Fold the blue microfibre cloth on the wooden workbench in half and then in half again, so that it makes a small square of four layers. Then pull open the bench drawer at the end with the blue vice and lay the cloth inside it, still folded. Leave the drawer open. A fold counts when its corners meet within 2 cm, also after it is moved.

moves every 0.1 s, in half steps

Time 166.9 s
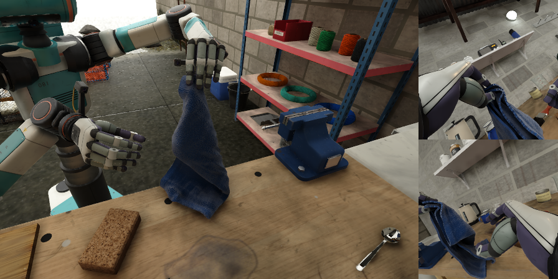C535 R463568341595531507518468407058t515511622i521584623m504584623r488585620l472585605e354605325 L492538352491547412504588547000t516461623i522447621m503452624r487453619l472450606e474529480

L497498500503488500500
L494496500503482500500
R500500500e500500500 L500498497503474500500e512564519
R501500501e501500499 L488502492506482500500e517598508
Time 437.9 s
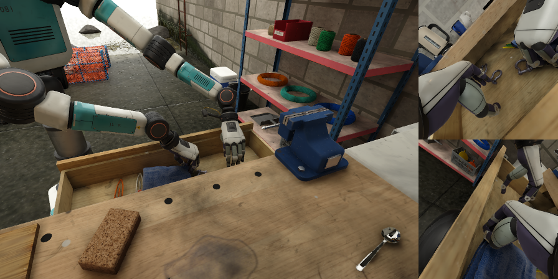C535 R481637400492600502597508525000t516547616i520555621m504555620r488557620l473559607e393554365 L519629403503598483486518597055t515488622i521417623m504417623r488416620l472415606e453555471

Rt501502500i500494498m500499501
Rt500499502i500496499r500496500l500496500
Rt500497502i500497499m500501502
Rt500496502i500498499l500498500
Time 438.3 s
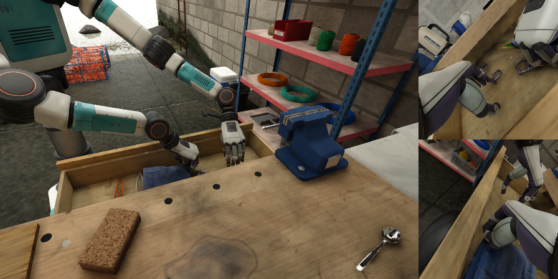C535 R481637400492600502597508525000t516546618i521556621m504554621r488553620l472555607e393554365 L519629403503598483486518597055t515488622i521417623m504417623r488416620l472415606e453555471

Rt500497502r500498500l500498500
Rt500497502
Ri500499500
Rt500498501m500499500r500498500l500499500
Rl500499500
R502498504t500498501
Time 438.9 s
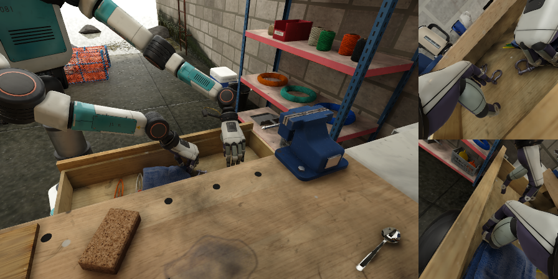C535 R481637400492600502597508525000t515541621i521554621m504555622r488550620l472552607e393554365 L519629403503598483486518597055t515488622i521417623m504417623r488416620l472415606e453555471

R503496511l500499500
R505494515
R508490515
R508480510e511486499
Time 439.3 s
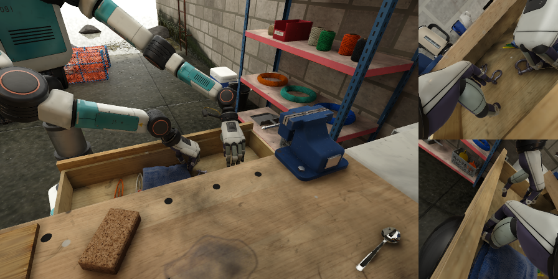C535 R482635403492600502597508525000t515539622i521554621m504554622r488550620l472552607e394553367 L519629403503598483486518597055t515488622i521417623m504417623r488416620l472415606e453555471

R506468505
R500462497i500502501m500502501r500501500l500501500
R494458489t500496500i500506501m500505500r500509500l501507501
R488468481t500495500i500507501m500507500r500511500l500512501
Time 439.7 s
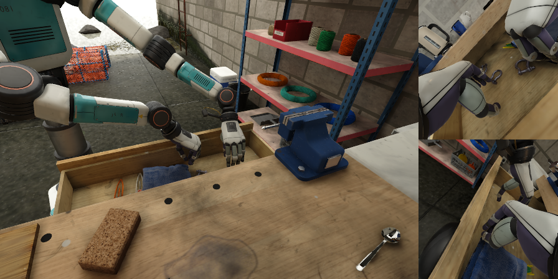C535 R483628403492600501597508525002t515539622i521556621m504556623r488551620l473553607e394549362 L519629403503598483486518597055t515488622i521417623m504417623r488416620l472415606e453555470

R491486486m500505500l500510501
R496498496r500505499
Rl500502500
R499498499
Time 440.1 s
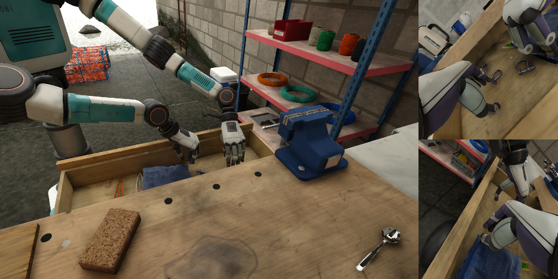C535 R482626401492600502597508525011t515534622i521561622m504561623r488561619l473563608e393549359 L519629403503598483486518597055t515488622i521417623m504417623r488416620l472415606e453555470

R485496481r500501500
R470494462499502501500
R474494469
hold
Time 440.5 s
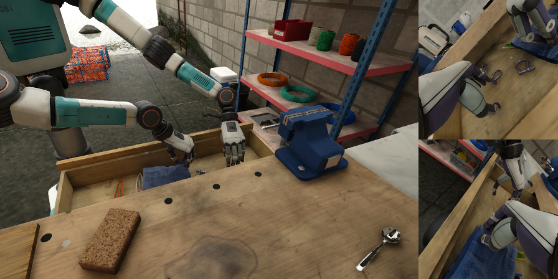C535 R477625395491600501597508524012t515534622i521561622m504561623r488561619l473563608e389549353 L519629403503598483486517597055t515488622i521417623m504417623r488416620l472415606e453555470

hold
hold
R484496494500504500500 L490496499500506500500t500499500i500501500m500501500r500501500l500501500
R465494488499510499500 L479494500500512500500t500495500i500504500m500505500r500505500l500504501
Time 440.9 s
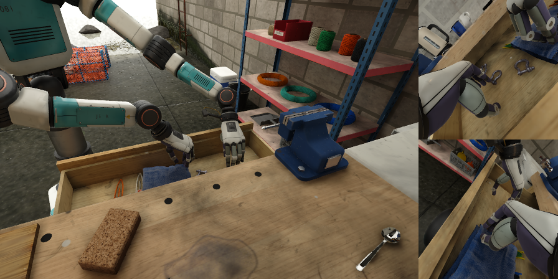C535 R476625395491600501597508523012t515534622i521561622m504561623r488562619l473563608e388549352 L519629403503598483488518598055t515488622i521417623m504417623r488417620l472415606e453555471

R441490479498516496500 L466490499499522501500t500492500i500508500m500508500r500508500l500507502
R419484473498524493500 L455484500499530501500t500489500i500510500m500511500r500510500l500508502
R408482468497528492500 L447482496499534501500i500511500m500511500r500511500l500509501
R405480468497528492500e414514449 L443484497500536503500i500505500m500505500r500505500l500504501
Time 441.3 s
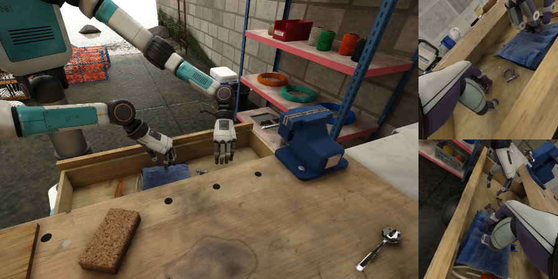C535 R460622389496600500600504506012t515534622i521561622m504561623r488562619l473563608e372553340 L509627402498598482508518598035t515478622i521427623m504428623r488427620l472424607e452556475

R406482469497528494500 L445484499500536503500t500497500i500505500m500504500r500504500l500504500
R413484471497526494500 L446484497499536501500i500502500r500502500l500504500
R434488478498518496500 L443486494497534503500t500500499m500501500
R458492487499512499500 L442492493499534504500t500494498i500504499m500502499l500502500
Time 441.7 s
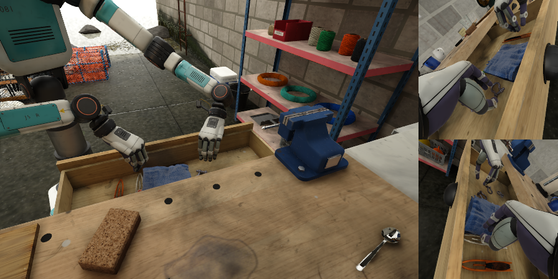C535 R442618383501600499599498487012t515534622i521561622m504561623r488562619l473563608e355555333 L496623401492598483534519592028t515475622i521432623m504432623r488431620l472429608e451557478

R481498494 L440498489500534503500t500498500i500501500m499500500
L438502485499534501500i500499500
R499500501500500500500 L434504484499534501500i500498500
L434502484499534501500i500499500
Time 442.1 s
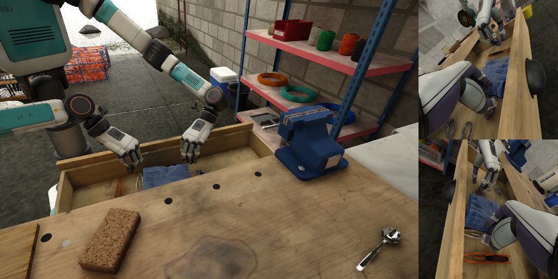C535 R439618382501600498599498484012t515534622i521561622m504561623r488562619l473563608e353555332 L482624398487598485557520580026t515473622i521432623m504432623r488431620l472430608e450559476

L438502485500534503500
L443504486500532503500
L454510488499522501500
L470516492500510500500e495502490
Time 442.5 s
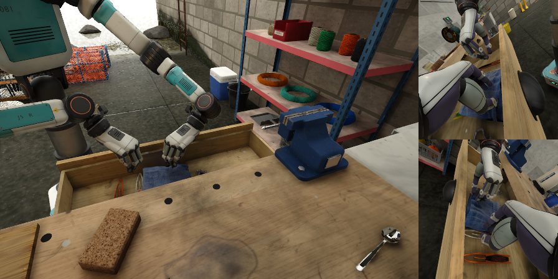C535 R439618382501600498599498484012t515534622i521561622m504561623r488562619l473563608e353556332 L470625395482598488573521565026t515473622i521432623m503432623r488431620l472430608e448560472

L484522497500504500500e497500489
L494526497e495504485
L496526499
L499520501
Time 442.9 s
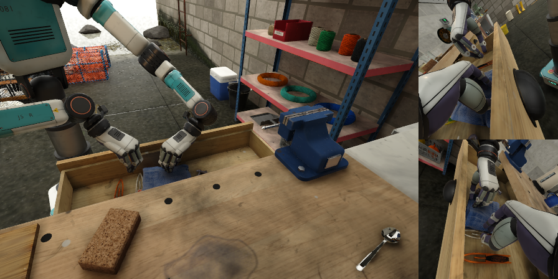C535 R439618382501600498599498484012t515534622i521561622m504561623r488562619l473563608e353555332 L467631395482598488574521563026t515473622i521432623m503432623r488431620l472430608e447561469

L500510500
hold
hold
hold
hold
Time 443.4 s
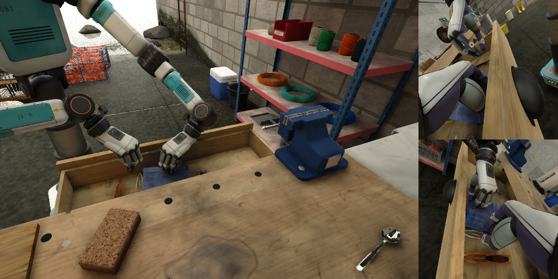C535 R439618382501600498599498484012t515534622i521561622m504561623r488562619l473563608e353555332 L467632395482598488574521563026t515473622i521432623m503432623r488431620l472430608e447561468

L500504503
L500508503
L499510501
L499510501
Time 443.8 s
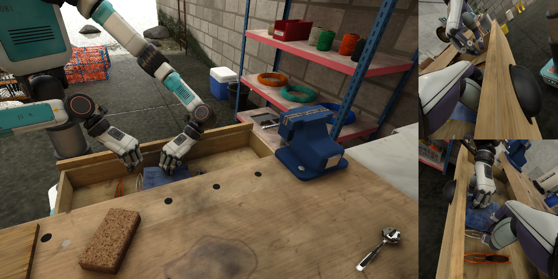C535 R439618382501600498599498484012t515534622i521561622m504561623r488562619l473563608e353555332 L467634395482598488574521563026t515473622i521432623m503432623r488431620l472430608e447561467

L499510501
L499508501m501500500
L499506501
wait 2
Lt499502501
hold
Li500498500m500498500r500498500l500498500
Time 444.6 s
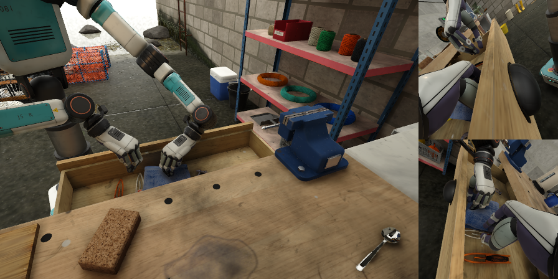C535 R439618382501600498599498484012t515534622i521561622m504561623r488562619l473563608e353555332 L468635395482598488574521563025t515472622i521432623m504432623r488431620l472430608e446562466

Li500490500m500490500r500489500l501492499
Lm500490500l501492499
Li500490500m500490500r500491500l501493499
hold
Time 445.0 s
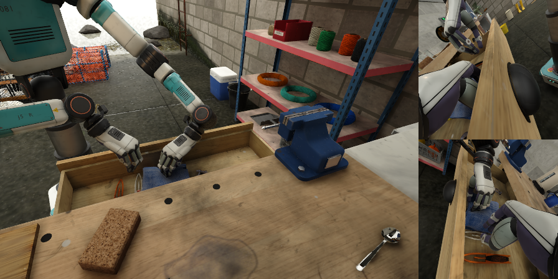C535 R439618382501600498599498484012t515534622i521561622m504561623r488562619l473563608e353555332 L468635395483598488574521563033t515471622i521423623m504423623r488422620l473422607e446562466

hold
hold
Ll499499500
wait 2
Ll500499500
Ll500499500
Ll500498500
Lt500503500i500501500r500501500l500499500
L496498499t500502500i500504500m500503500r500504500l500503501
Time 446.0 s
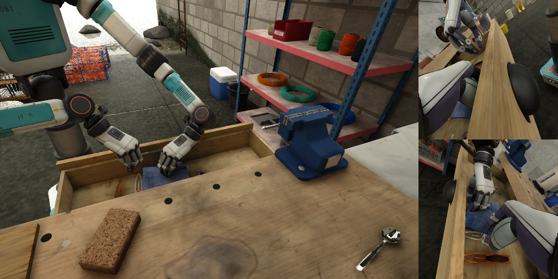C535 R439618382501600498599498484012t515534622i521561622m504561623r488562619l473563608e353555332 L468635395483598488574521563035t515471621i521421623m504421623r488421620l472418606e446562466

L493488496i500507500m500507500r500507500l500507501
L494482497500502500500i500510500m500510500r500505500l500510501
L497482503500506500500i500505500m500504500r500505500l500504501
L499488507500510500500i500505500m500504500r500505500l500504500
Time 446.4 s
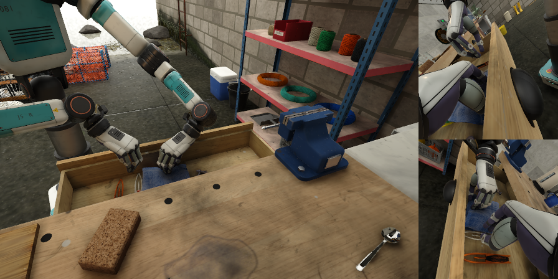C535 R439618382501600498599498484012t515534622i521561622m504561623r488562619l473563608e353555332 L467631395482598489576521561028t515473622i521430623m504429623r488428620l472426608e447561468

L502494507500510500500t501494498i500504499r500507500l500505500
L500500506t502481494i500511498m500505499r500506500l500506500
L499508504501502501500t500501500i500501500m500502500r500501500l500501500
L499512501t500497500i500503500m500502500r500502500l500502500
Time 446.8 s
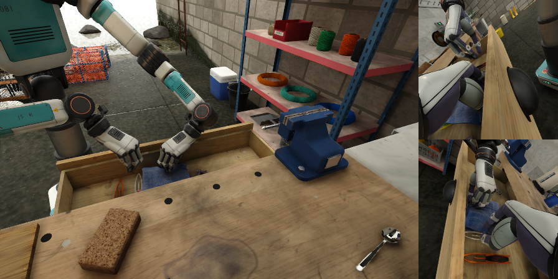C535 R439618382501600498599498484012t515534622i521561622m504561623r488562619l473563608e353555332 L467632397481598490578521558015t516464619i521436622m504433622r488433620l472431608e447561467

L500512500t499511504i500495501m500499501r500498500l500498500
L500512500
L500510500
L500508500t500504500
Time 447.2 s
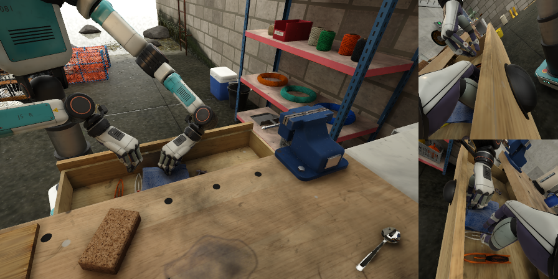C535 R439618382501600498599498484012t515534622i521561622m504561623r488562619l473563608e353555332 L467635396481598490578521558023t515471622i521433623m504432623r488432620l472430608e447561464

L499506501t500503500i500499500
L499504501t500503500
hold
L500502500500500500500m499500500
Li500499500r499499500
Lt499501500m500498500r500498500l500498500
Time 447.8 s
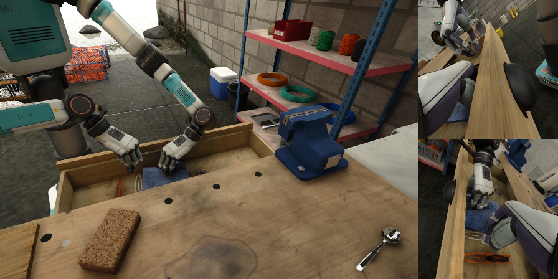C535 R439618382501600498599498484012t515534622i521561622m504561623r488562619l473563608e353555332 L467635397481598490579521558026t515474622i521432623m504432623r487431620l472429608e446561464

Lm500490500r500489500l501489499
Lm500490500r500488500
L497502500m500489500r500488500l500490498
Lm500491500l500494499
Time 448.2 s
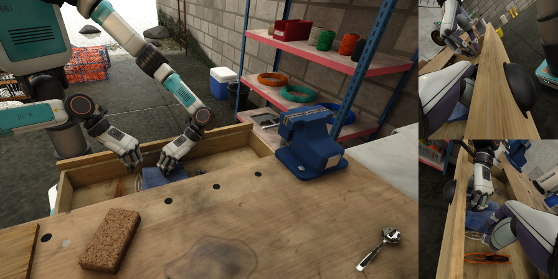C535 R439618382501600498599498484012t515534622i521561622m504561623r488562619l473563608e353555332 L467635396481598490579521558032t515474622i521431623m504422622r488419620l473418606e446561464

hold
L500500500
hold
hold
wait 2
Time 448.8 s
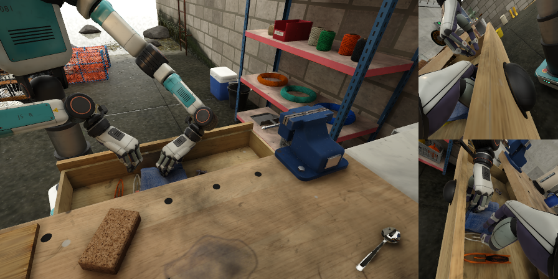C535 R439618382501600498599498484012t515534622i521561622m504561623r488562619l473563608e353555332 L467636397481598490578521558035t515474622i521431623m504418622r488417620l473416606e446561464

L500490500
L499480501
L500472503
L506468503503500497500
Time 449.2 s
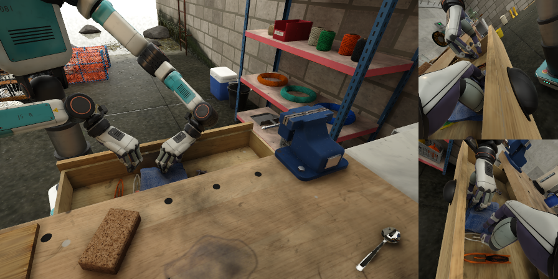C535 R439618382501600498599498484012t515534622i521561622m504561623r488562619l473563608e353555332 L467631397482598490579521558035t515474622i521431623m504417622r488417620l473416606e447561467

L516464501504500493500
L528464501505500491500
L531478504507500493500
L519492503
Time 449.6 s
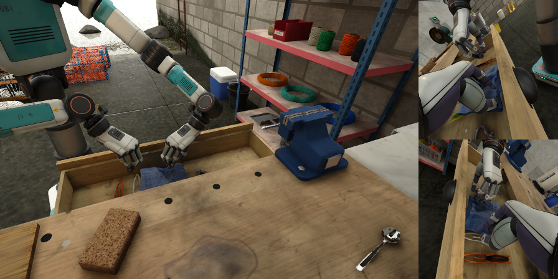C535 R439618382501600498599498484012t515534622i521561622m504561623r488562619l473563608e353555332 L473625397487599495580513559035t515474622i521431623m504417623r488417620l473416606e450558469

hold
L500498500
L531494504504500493500
L571490508509500484500
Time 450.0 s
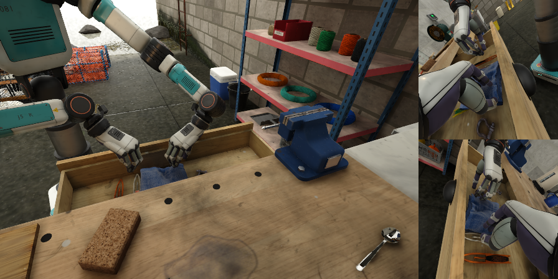C535 R439618382501600498599498484012t515534622i521561622m504561623r488562619l473563608e353555332 L478624398491600497580509559035t515474622i521431623m504417623r488417620l473416606e451556467

L574490507509502484500
L550496507506502487500
L524498506504500493500
L509498502
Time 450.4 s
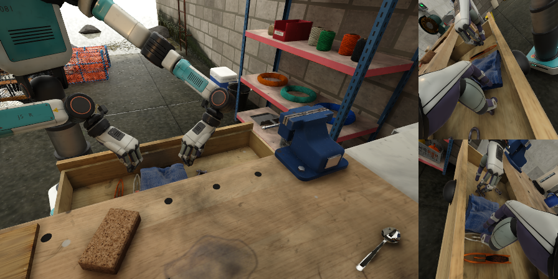C535 R439618382501600498599498484012t515534622i521561622m504561623r488562619l473563608e353555332 L488624400498600501581501559035t515474622i521431623m504417623r488417620l473416606e454550460

hold
hold
L494500500504500496500t500504500i500496500m500507500r500507500l500506501
L492502500507500493500m500510500r500509500l500509502
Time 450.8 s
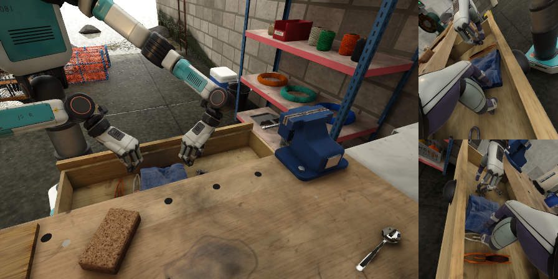C535 R439618382501600498599498484012t515534622i521561622m504561623r488562619l473563608e353555332 L488624400501600503581498559036t514476622i521430623m504420623r488420620l473418606e454550460

L489504501508500488500
L484506499511500485500
L483510498509500487500
L486512498505500491500
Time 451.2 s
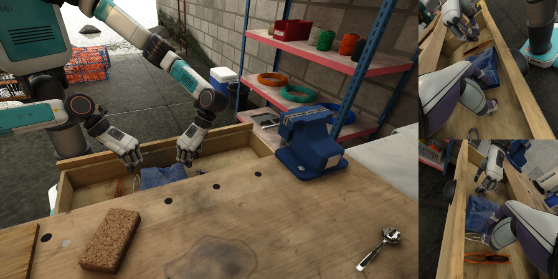C535 R439618382501600498599498484012t515534622i521561622m504561623r488562619l473563608e353555332 L485626399511599510580486558036t514478622i521427623m504427622r488426620l473425608e454553465

L490514499503500494500
L492514500504500496500
L494508500
L499502499
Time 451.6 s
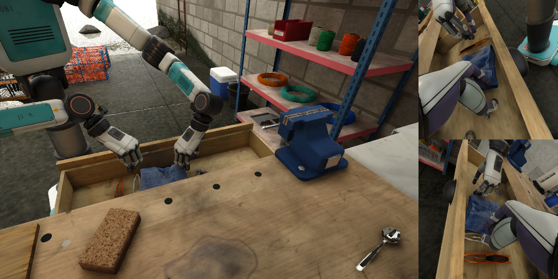C535 R439618382501600498599498484012t515534622i521561622m504561623r488562619l473563608e353555332 L484628400513598512579482558036t514478622i521427623m504427622r488426620l473425608e453554466

hold
hold
L497506500
L496514502
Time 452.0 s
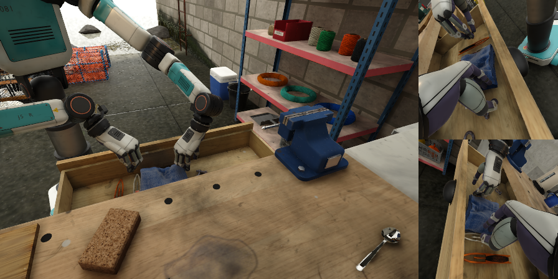C535 R439618382501600498599498484012t515534622i521561622m504561623r488562619l473563608e353555332 L484629400513598512579483558036t514478622i521427623m504427622r488426620l473425608e452554465

L497518503
L499516501
L499514501
L500512500
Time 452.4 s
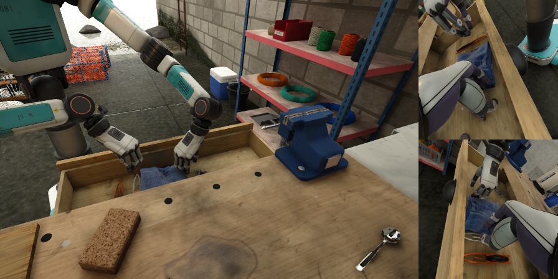C535 R439618382501600498599498484012t515534622i521561622m504561623r488562619l473563608e353555332 L483633400513598512580483558036t514478622i521427623m504427622r488426620l473425608e451555464

L500510500
L500506500
Li500499500
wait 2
L500496503
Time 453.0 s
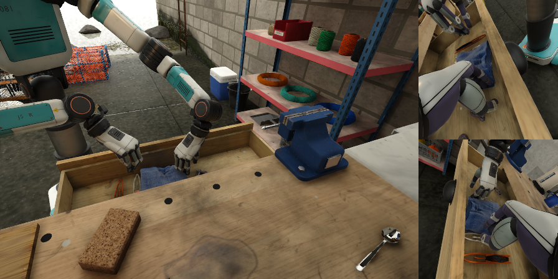C535 R439618382501600498599498484012t515534622i521561622m504561623r488562619l473563608e353555332 L483634400513598512580483558036t514478622i521427623m504427622r488426620l473425608e451555463

L501488501
L504482501
L507476501
L510474501499500501500
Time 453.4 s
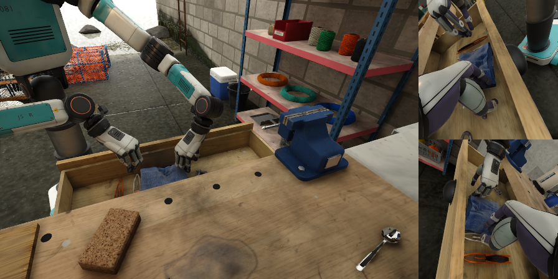C535 R439618382501600498599498484012t515534622i521561622m504561623r488562619l473563608e353555332 L484630400513598512580483558036t514478622i521427623m504427622r488426620l473425608e452554464

L513474501497500503500
L513478501497500503500
L510484501497500503500
L506492500
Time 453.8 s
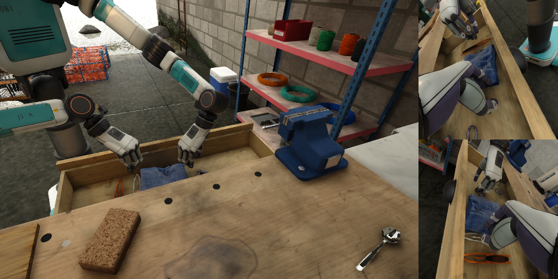C535 R439618382501600498599498484012t515534622i521561622m504561623r488562619l473563608e353555332 L487626400511599510580486558036t514478622i521427623m504427622r488426620l473425608e453552464

hold
hold
hold
L493506502503500497500
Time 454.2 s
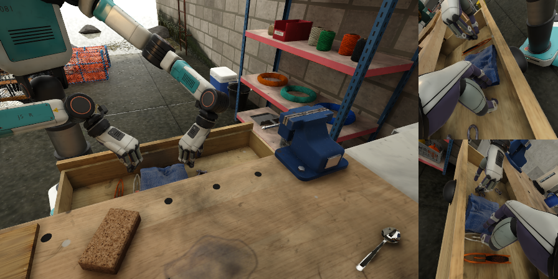C535 R439618382501600498599498484012t515534622i521561622m504561623r488562619l473563608e353555332 L487626400511599510580485558036t514478622i521427623m504427622r488426620l473425608e454552464

L489512503503500494500
L489518503
L492520500501500499500
L496520499
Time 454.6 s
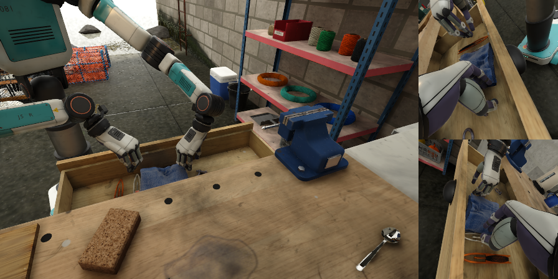C535 R439618382501600498599498484012t515534622i521561622m504561623r488562619l473563608e353555332 L485630400513598512580483558036t514478622i521427623m504427622r488426620l473425608e452554465

L499518499
L500516500
L500514500
L499510499
